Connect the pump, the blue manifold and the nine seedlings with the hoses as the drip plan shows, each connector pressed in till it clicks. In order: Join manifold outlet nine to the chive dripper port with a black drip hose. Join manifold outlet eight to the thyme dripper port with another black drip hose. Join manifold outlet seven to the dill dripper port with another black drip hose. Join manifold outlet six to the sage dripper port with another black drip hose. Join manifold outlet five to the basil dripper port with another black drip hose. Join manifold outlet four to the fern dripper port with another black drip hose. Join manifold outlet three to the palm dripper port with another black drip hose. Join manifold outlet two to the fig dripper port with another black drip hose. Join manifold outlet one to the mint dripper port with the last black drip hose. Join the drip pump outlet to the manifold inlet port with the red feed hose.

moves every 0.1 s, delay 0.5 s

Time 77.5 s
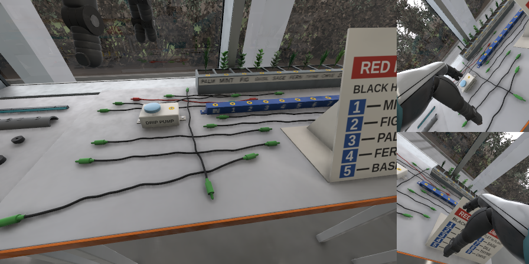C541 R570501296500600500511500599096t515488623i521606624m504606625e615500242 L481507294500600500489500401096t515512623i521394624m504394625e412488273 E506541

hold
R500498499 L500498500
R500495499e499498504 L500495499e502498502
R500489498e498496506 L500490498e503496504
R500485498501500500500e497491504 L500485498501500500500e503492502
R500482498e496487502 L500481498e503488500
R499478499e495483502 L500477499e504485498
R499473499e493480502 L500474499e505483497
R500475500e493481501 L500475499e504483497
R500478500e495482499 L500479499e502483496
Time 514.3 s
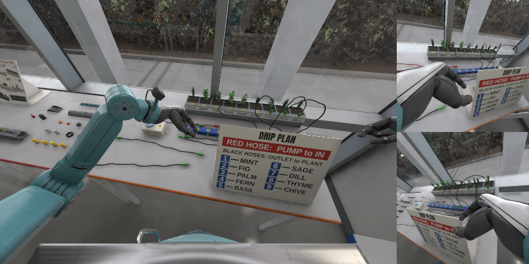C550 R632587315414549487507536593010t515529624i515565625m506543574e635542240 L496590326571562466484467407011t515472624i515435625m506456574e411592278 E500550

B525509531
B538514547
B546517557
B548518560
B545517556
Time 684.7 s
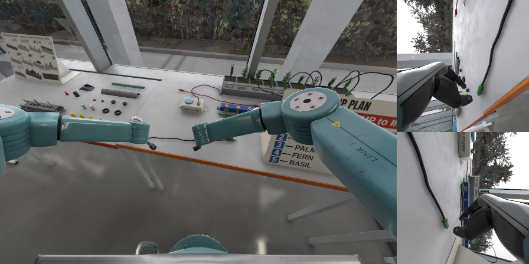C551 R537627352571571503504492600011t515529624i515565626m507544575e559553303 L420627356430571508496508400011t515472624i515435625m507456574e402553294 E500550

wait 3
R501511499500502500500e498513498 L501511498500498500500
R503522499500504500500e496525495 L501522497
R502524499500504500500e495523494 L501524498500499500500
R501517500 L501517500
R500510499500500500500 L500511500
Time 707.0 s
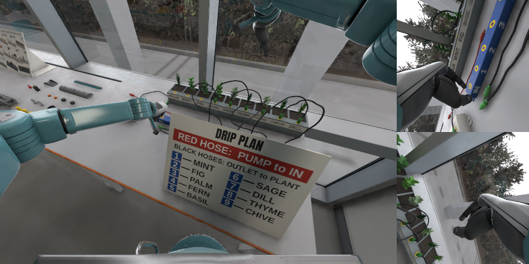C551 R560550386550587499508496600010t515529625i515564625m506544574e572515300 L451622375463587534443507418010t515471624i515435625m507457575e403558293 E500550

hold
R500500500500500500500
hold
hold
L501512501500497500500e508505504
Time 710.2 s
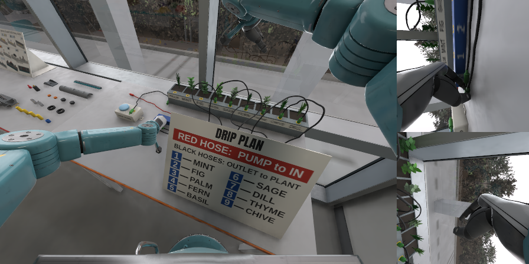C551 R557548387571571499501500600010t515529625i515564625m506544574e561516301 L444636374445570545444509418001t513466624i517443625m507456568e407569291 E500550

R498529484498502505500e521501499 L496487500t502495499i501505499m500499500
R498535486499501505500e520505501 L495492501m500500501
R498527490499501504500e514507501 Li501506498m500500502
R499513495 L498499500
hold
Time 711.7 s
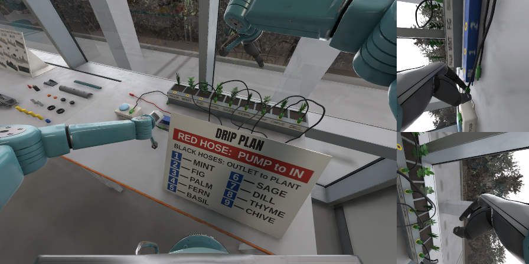C551 R555557379564577496504502600010t515529625i515564625m506544574e570516300 L442628373445571544444508417003t514467624i516443626m507455565e402564291 E500550

B499514501
B498524501
L498501500 B497535501
B497544502
B496552503
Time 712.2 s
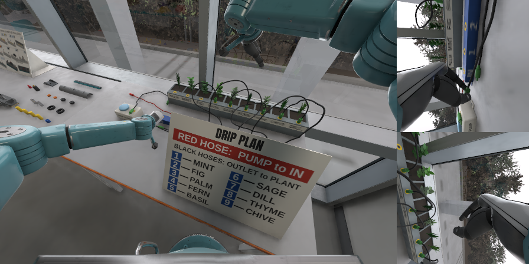C551 R555557379564577496504502600010t515529625i515564625m506544574e570516300 L442628373445571544444508417003t514467624i516443626m507455566e402564291 E500550

B495558503
B495562502
B495563502
B495563503
B495562503
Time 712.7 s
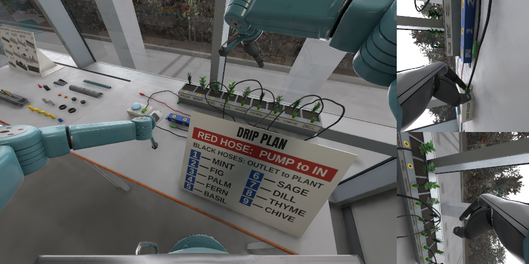C551 R555557379564577496503502600010t515529625i515564625m506544574e572516300 L442628373445571544444508417003t514467624i516443626m507455566e405565291 E500550

B496559503
B496553502
B497546502
B497537502
B498527501
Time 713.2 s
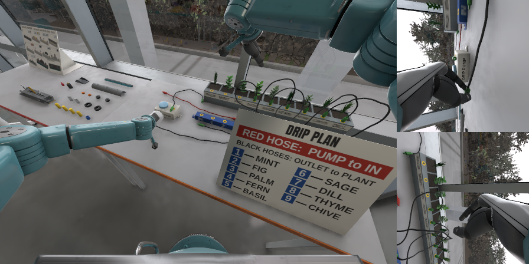C551 R555557379564576496504502600010t515529625i515564625m506544574e573516300 L442628373445571544444508417003t514467624i516443626m507455566e406565291 E500550

B499517501
hold
hold
hold
hold
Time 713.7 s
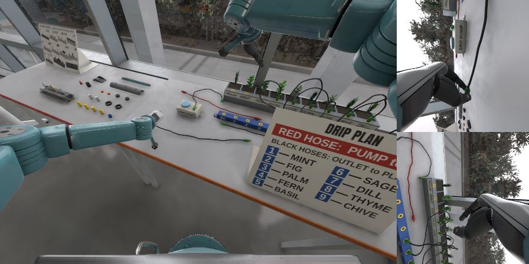C551 R555557379565576496504502600010t515529625i515564625m506544574e572516300 L442628373445571544444508417003t514467624i516443626m507455566e405565291 E500550

hold
hold
R499514495500501501500 L498498500
R498530490499502503500 L496497500500499500500
R496542488499503504500 L494495500
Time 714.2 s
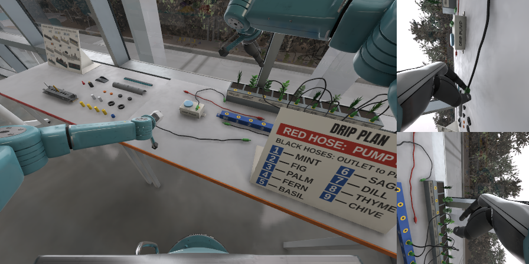C551 R555557379564577496504502600010t515529625i515564625m506544574e569516300 L442628373445571544444508417003t514467624i516443626m507455566e402565291 E500550

R495547487500504503500 L492493500500499500500
R493550486500506502500e499521505 L490490500500498500500
R492551487500507501500e491521506 L489488501500498500500t500494498
R490551488501508498500 L489487501500498500500
R490551487502508496500 L490488500500498500500
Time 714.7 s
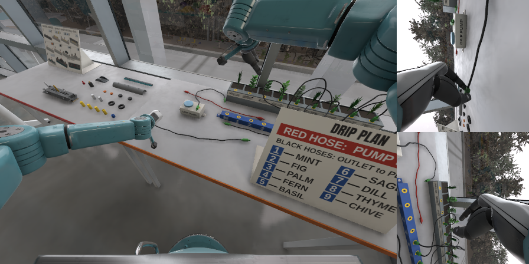C551 R555565376562578495505503600010t515529625i515564625m506544574e572518301 L441627373445571544445508417003t514467624i516443626m507455566e402564291 E500550

R489551485503508494500 L491491500500498500500
R489550484503507493500 L492492500500498500500
R489547484503506493500 L494493500
R491542486503506493500e472530497 L495495500500499501500
R493537490502504495500 L496497499
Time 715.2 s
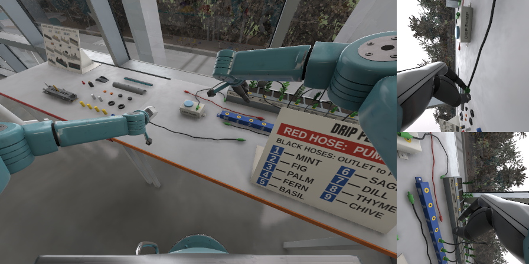C551 R550592369561578488517502598010t515529625i515564625m506544574e570530303 L435621373443571542447508415003t513467624i516443626m507455566e398561289 E500550

R495530495502502497500 L497499499500499500500
R498517498
hold
R500500500
hold
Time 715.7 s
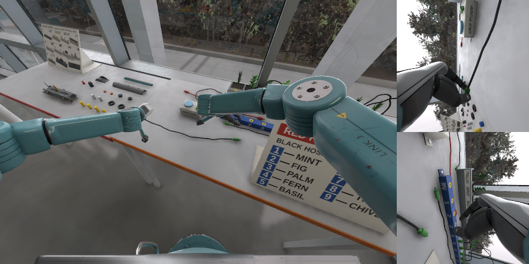C551 R545616361568571484529494595010t515529625i515564625m506544574e557547304 L432618373442570541450508414003t513467624i516443626m507455566e396559288 E500550

L500500500
hold
hold
R501500500 L501499500
hold
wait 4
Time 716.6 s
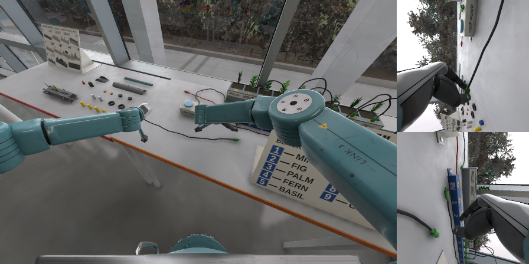C551 R544623360569570484530492595010t515529625i515564625m506544574e552554303 L431618373442570540450508414003t513467624i516443626m507455566e395559288 E500550

R498504490500494500500
R497508480500488500500
R498509478500487500500e525500501
R498508482499490500500e520507499
R498505489499494500500
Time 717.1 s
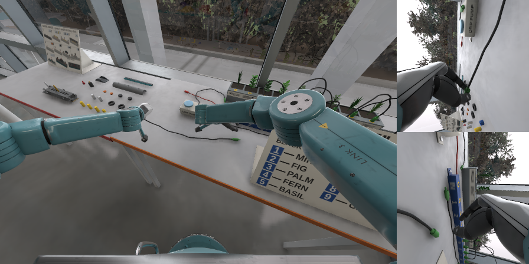C551 R545623360569570484530492595010t515529625i515564625m506544574e552554303 L431617373442570540450508414003t513467624i516443626m507455566e395559288 E500550

hold
hold
hold
R500512501
R500522501
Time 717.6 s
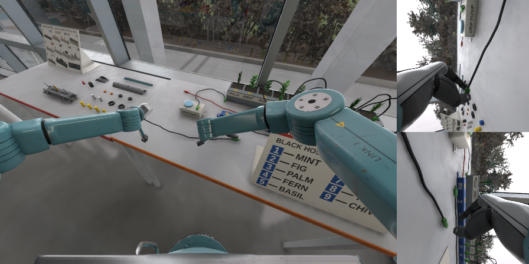C551 R543626352571570496513492599010t515529625i515564625m506544574e561554303 L431617373442570540450508414003t513467624i516443626m507455566e395559288 E500550

R500523500
R500517500e498519495
R500511500e501515496
R501506499
R500503500t501500500
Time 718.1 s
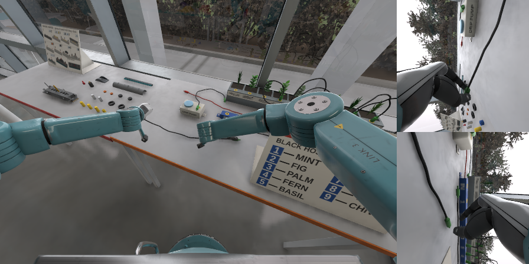C551 R543630352571570497512493599010t515529625i515564625m506544574e562555303 L431617373442570540450508414003t513467624i516443626m507455566e395559288 E500550

Rt503500500
hold
Rt503503500i500498500
Rt503505500i501495500
hold
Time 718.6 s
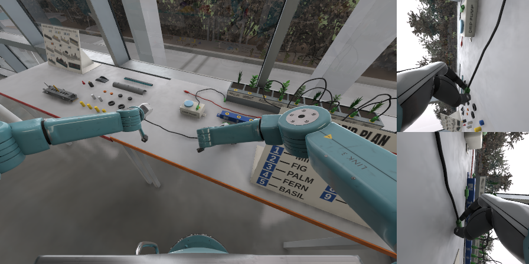C551 R543636352571570497512493599010t513529624i515564625m506544574e560562301 L431617373442570540450508414003t513467624i516443626m507455566e395559288 E500550

Rt503505500i501495500 L501500501
Rt503505500i500495500
Rt502505500i500495500
Rt503503499i500497499
Rt503509497i501492496m500500498
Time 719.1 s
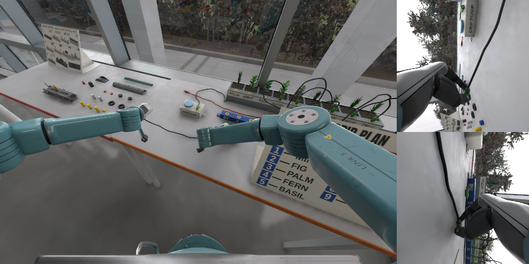C551 R543636352571570497512493599007t512531624i516561625m506543574e560563301 L431617373442570540450508414003t513467624i516443626m507455566e395559288 E500550

Rt504515495i503486494m500500497 L500500500
Rt504516495i503485494m500500497
Rm500500497
Rm500500497
Rm500500497
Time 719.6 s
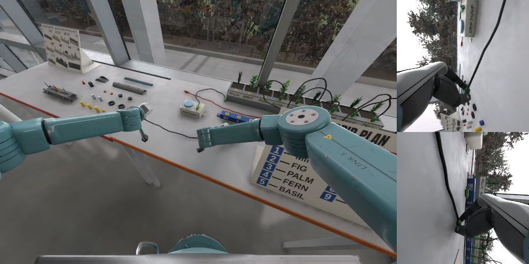C551 R543636352571570497512492599003t512533625i516559626m506544574e560563301 L432617373442570540450508414003t513467624i516443626m507455566e396559288 E500550

Rm500500497
hold
Rm500500497
R499493500t503513495i502487495m500500497 L501493500
R497478500500500501500t503513496m500500497 L503480500500500499500
R496462501501501502500t503510497i501490497m500500497 L506466501500499498500e497482502
R495452501501501502500t502506499i500494499m500501498 L508457501500499497500e498478504
R496447502501501503500t502504499i500495499m500501500 L512454503500498496500e500478505
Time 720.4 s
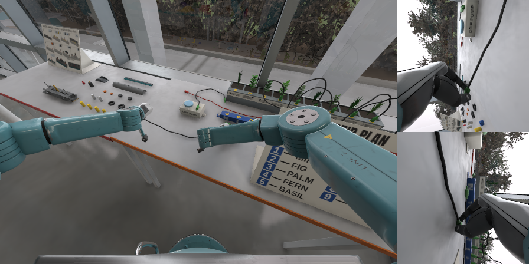C551 R543636352571570497512492599001t513535624i517558625m507544568e560563301 L432617373442570540450508414003t513467624i516443626m507455566e396559288 E500550

R496446503502502505500t501506499i500494498 L517455506500497494500e506481508
R498452505503503508500t501507498i501492497 L525460510501496491500
R501463506503504512500t501509497 L532469516501495488500
R504479507504504514500t501508498i501493498m500500499 L537483520501494485500
R506495508505504515500t501505499i500496499m499500500 L539498523502494483500
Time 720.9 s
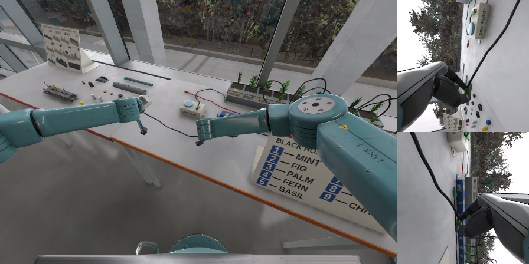C551 R542622353569572497513491599002t514534624i516558625m507544563e564554303 L434605373443572540451510413003t513467624i516443626m507455566e394553289 E500550

R506505508505504516500m500500501e520502496 L536507522502494483500t501494499i501507498
R505509506505505516500i501495498 L532509520502493483500t501493499i501508498m500500499
R503507504504504512500m500499502 L523507515502495487500t501492498i501509497m500500498
R502504502502502506500 L511504507501498493500t502490497i502510496
Rt501503499i500497500 L502501502t502491498i502508497m500500498
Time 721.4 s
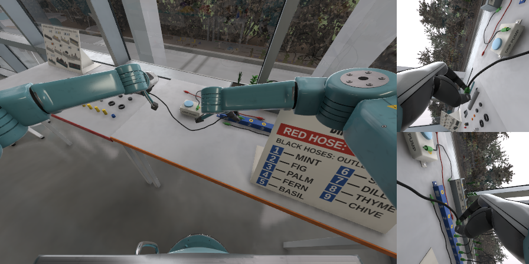C551 R541601355556583499519489597002t513534624i516558625m507545564e574542303 L448587380454581537461519410003t512467624i516443626m507455566e403547296 E500550

Rt501503499i500497500 L499501500501500500500t502494499i501505499m500500499
Rt501501501i500501502m500500509 Lm500500501
Ri500499501 Li500505498
Rt500501501i500498501m500500507
Rt500503501 L500500500
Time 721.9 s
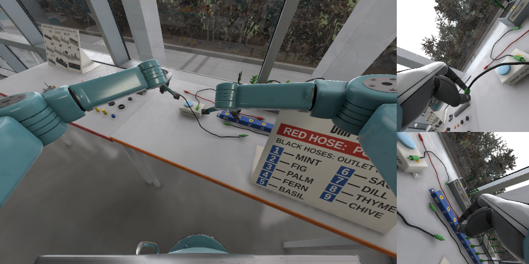C551 R542604358536593502529487595000t514538623i517554624m506544565e582544301 L463591388472590535475528407002t512467624i516444625m507455564e415552300 E500550

Rt500501500
Rt501507498i501492498m500500499
Rt501512496i502487496m500500497
Rt501507498i501493498
Rt501505499i501495499m500500497
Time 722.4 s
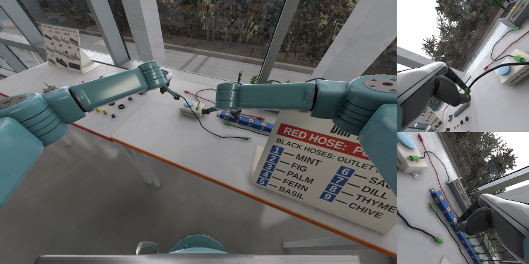C551 R542604358536593502529487595000t515539624i516553626m506544574e582544301 L463591388472589536475529408003t512467624i516443625m507455565e415552300 E500550

Rt500504500i500499500m500500497
Rt501505498i501498499m500500499
Rt501506498i501496499m500500499
hold
Rm500500499
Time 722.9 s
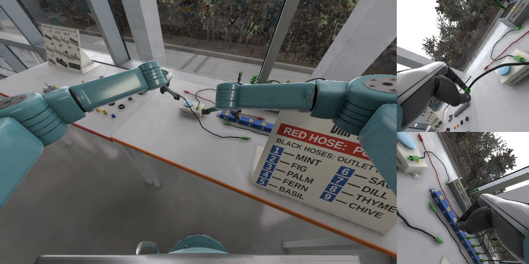C551 R542604358536593502529487595000t515540625i517550625m506544572e582544301 L463591388472589536475529408003t512467624i516443625m507455565e415552300 E500550

R503501502499499498500t500502499i500498499m500501500 L498505500499499502500
R507502505499498495500t500495499i499505500m500500502 L495512500498498505500
R509504508498497494500t500488499i498513500m500500505 L493518500498497507500
R509505509498497493500t500488499i498518501 L493520500498497507500
R507504506499498495500t500491500i499511499 L495516499499498505500
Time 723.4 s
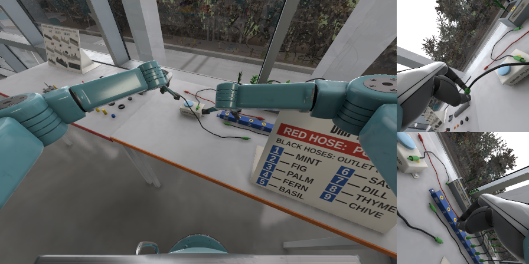C551 R542604358536593502529487595000t515541624i517552626m506544570e582544301 L463591388472589536475529408003t512467624i516443625m507455565e415552300 E500550

R504502503
hold
R500500500t500500501
hold
hold
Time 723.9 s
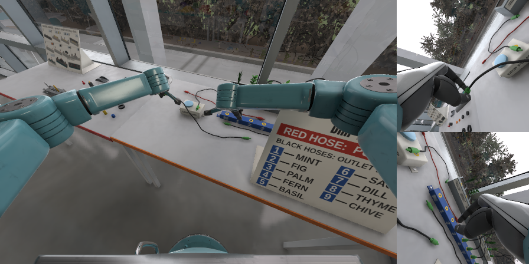C551 R546605361543590501524487596005t515532624i516561626m506544573e581544301 L460597388464587532477525406003t512467624i516443625m507455565e418554301 E500550

Rt500501500
L499500500
R499500500
hold
hold
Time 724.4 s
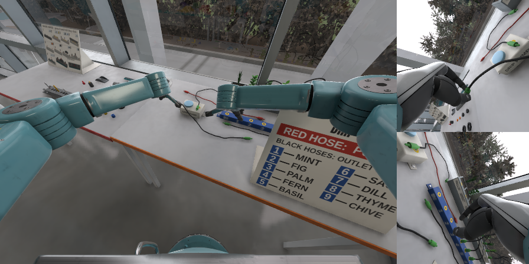C551 R547606362545589501523487596012t515528624i516565625m506544574e581545301 L460599388462587532477524406003t512467624i516443625m507455565e418555301 E500550

hold
hold
B497504496
B490515486
B482527475
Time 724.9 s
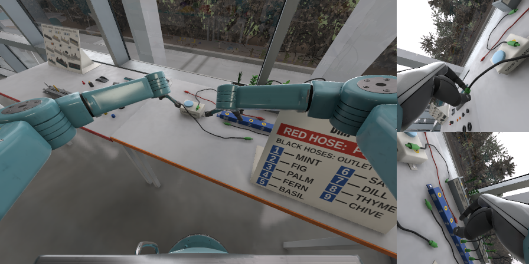C551 R547606362545589501523487596011t515528625i516565625m506544574e580545301 L459599388462587532477524406003t512467624i516443625m507455565e418555301 E500550

B479531471
L498499499 B483525477
B492512489
hold
hold
hold
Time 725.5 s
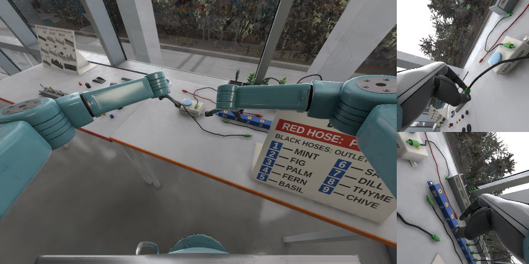C551 R546606361545590501523487596011t515528625i516565625m506544574e580545301 L459599388461587531477524406003t512467624i516443625m507455565e417555300 E500550

hold
hold
hold
hold
hold
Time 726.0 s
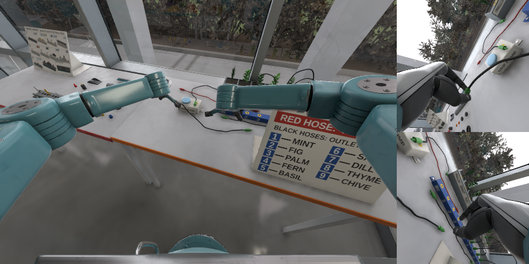C551 R547606361545589501523487596011t515528625i516565625m506544574e580545301 L459599388462587532477524406003t512467624i516443625m507455565e417555300 E500550

hold
R504505504499498497500 L495511499499498504500
R508510508498497493500 L489523498498497507500t503493498i501504499m500501501
R511517510497495490500 L485533496497496510500
R511521510497494488500 L482537495496494512500
R511522509497494487500 L481538494496494513500
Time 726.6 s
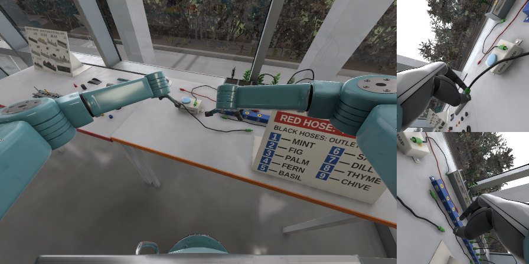C551 R547606362545589501523487596011t515528625i516565625m506544574e580545302 L459599388462587532477524406003t512467624i516443625m507455565e418555301 E500550

R510522507496494488500 L482538494496494513500
R508522504497495489500 L484536493497495512500t500495498i500506498e517514499
R507522501498496491500 L488533494498496509500t500494498e517513498
R505522500498497494500 L492529496498497506500e517513498
R502520500499498497500 L496524497499498504500t501494499
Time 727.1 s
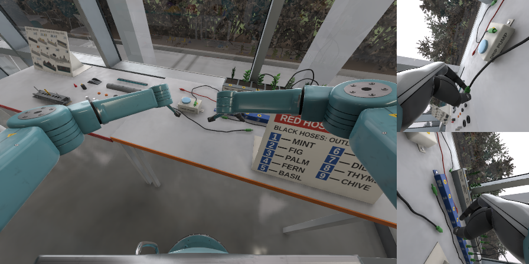C551 R551612365556583501515488598011t515528625i516565625m506544574e577548302 L453611386448582525480517403002t514466624i516442626m507456566e421560300 E500550

R500513500 L498514498
R500504500500499500500
L500500500
hold
hold
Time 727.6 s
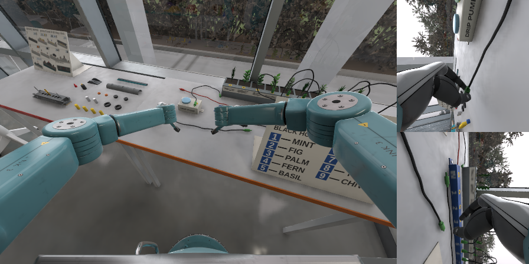C551 R556623367570571502505492600011t515528625i516565625m506544574e571555302 L444629383432572516486509401002t513466624i516442626m507456566e430568299 E500550

hold
R508505499500504500500 L500506500t501493498i501506498
R516510498500507500500 L500511500t501492498i501507498m500499499
R513515498500506500500 L501509500
R505517499e492509499 Lm500499498
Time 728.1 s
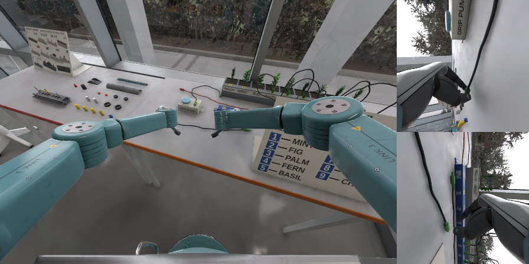C551 R556626367571571503504492600011t515528625i516565625m506544574e571557302 L444633382431570515487508401002t513466624i516442626m507456566e432570299 E500550

R499517500 L499502500
R499513500 L499503500t501495498i501506498
R500509500 Lt500498500i500502500m500500501
R500505500 Lt501501500i500499500
R500504500 L500502500499500500500t501501500i500499500
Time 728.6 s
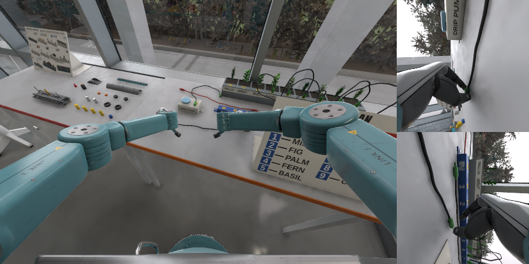C551 R561631366571571497511492599011t515528625i516565625m506544574e571559301 L444636382431570515487508401002t513466624i516442626m507455565e434571298 E500550

Rt503500500 Lt501502500i500498500
Lt501503500i500497500
R501502500t504503500i500498500 Lt503498500i500503499m499502509
Rt503505500i500496500 Lt503494499i501507498m499502508
Lt504489498i502511497m500501503
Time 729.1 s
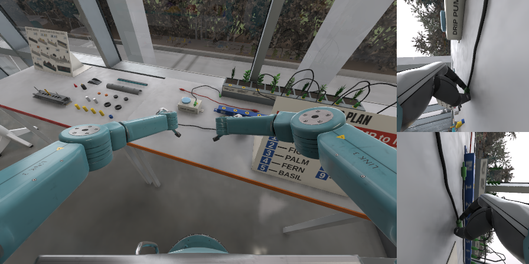C550 R560636367571571498511492599011t513529624i516565625m506544574e567563301 L444636383431570516486508401004t512467624i516441626m507455565e435572298 E500550

Rt503505500i500496500 Lt504487496i502513495m500500497
Rt503505500i500496500 Lt504486496i503514495
Rt503505500i500496500 Lt504485495i503515494m500500497
Rt503505500i501495500 Lm500500497
Rt503504499i501497499 Lt503485495m500500497
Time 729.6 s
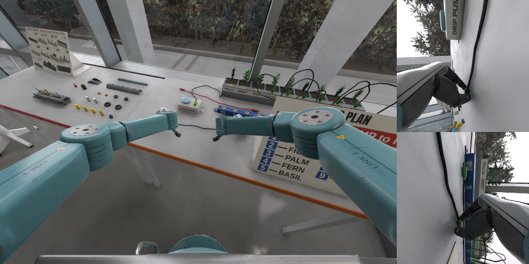C550 R560636367571571498511492599008t512530624i516563626m506544574e567563301 L444636383431570515487508401002t512467624i516442625m506457572e435572298 E500550

Rt504509497i502491497m500500498 Lm500500497
Rt504515495i503485494m500500497
Rt504515495i503484494m500500497 Lm500499498
Rt503515495i502483494m500500497
Rm500500497
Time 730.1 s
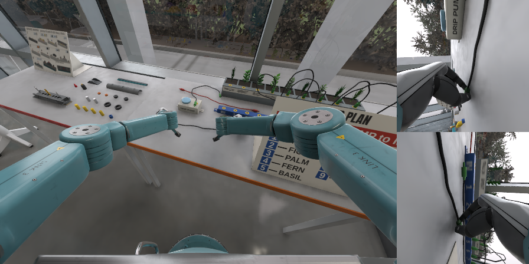C550 R560636367571571498511492599003t512534625i516559626m506544574e567563301 L444636383430570515487508401001t513466624i517443625m506457567e435572298 E500550

Ri502484494m500500497 Lm500499498
Rm500500497
hold
R499495500t504514495i503485494m500500497 L502494499t503486496i502514495
R497482500t503513496i502486495m500500497 L504479499500500499500t502487496i501513495
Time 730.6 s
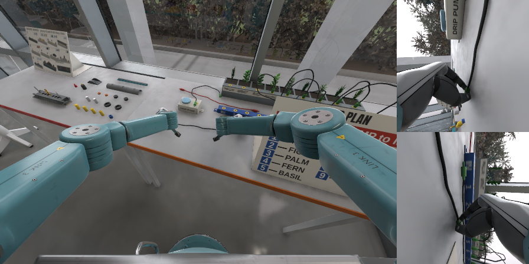C550 R560636367571571498511492599001t513536624i516558626m506544570e567563301 L444636383430570515487508401001t513466624i517443625m506456564e435572298 E500550

R496467500501500501500t503511497i502489496m500500497 L505462500501499498500t502490497i500510497
R494458499501501502500t502507498i501493498m500500497 L508452500501499497500t502494498i500506498
R493456499502502504500t502506498i501494498m500501499e511471504 L511448501501498496500t502495499m500500501e489473508
R492456499503503505500t502508498i501493498 L514448501501497495500t502494499i501507498
R491464497504504507500t501509497i501491497 L520456503502496492500t502492498i502508498
R491477495505505511500t501510497i501490497 L526469505504495488500t501494499i501505499
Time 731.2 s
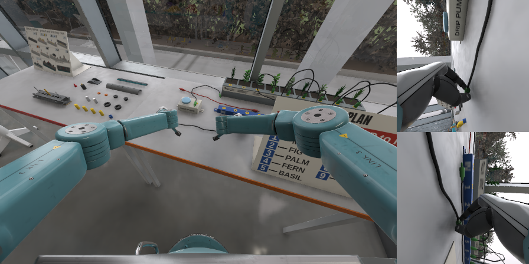C551 R560633366571571498511492599001t513535624i516558625m507544566e569561301 L445632382431571515487508401002t513466624i517443625m506455562e432570298 E500550

R491492494507506514500t501511497i501489496m500500499 L530484507505494485500m500501501
R492503494508507515500t501507498i501492497 L528498508505493484500m500501502
R492510495508507515500t502505499i501494498m500499500 L524505508505493484500t501495498
R492510497508506515500t502506499m500499502 L518505508505493484500i501506498
R491509499508506515500e507506497 L514502508506493484500t501493498i501508497
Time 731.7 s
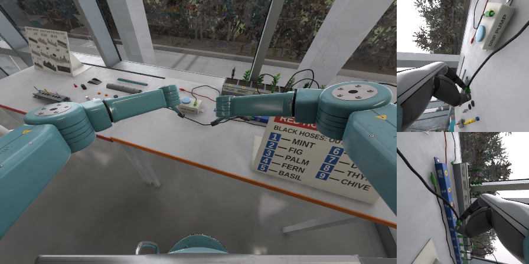C551 R556612366565576499515488598002t514534624i516558626m507545564e575548302 L452607383437576515492512401003t514466624i516442625m506455563e428558302 E500550

R491506501508507515500m500500502 L510500508506494484500t501492498i501509497m500499499
R493505502506505511500 L506500506504495487500t500495499i500505499
R497502501503502506500 L502500503502498493500m500500501
L501500501i501505498
R500500500 Lt501495499
